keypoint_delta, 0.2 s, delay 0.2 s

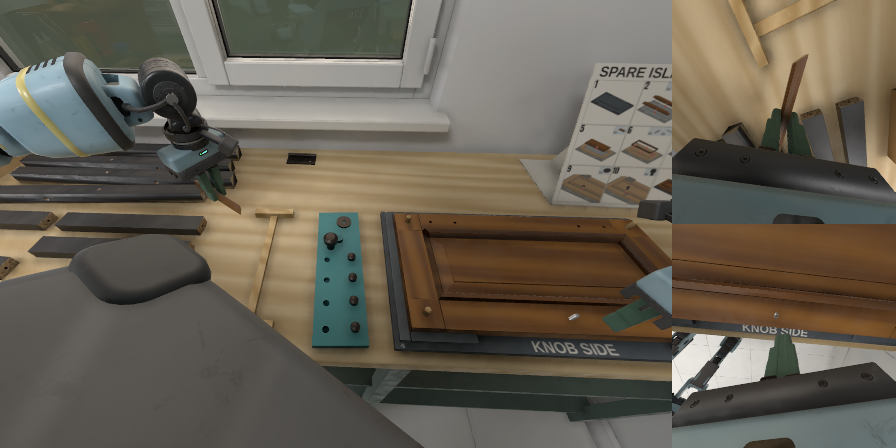R 389 349 130, -1 100 0, 96 1 28, 0. L -256 361 407, 0 100 0, -59 0 -81, 11. Base. Head 34 49. Camera 439, 0 75 66, 100 0 0

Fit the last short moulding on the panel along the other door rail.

R499499499 L499499499507501509494501491 B516468407
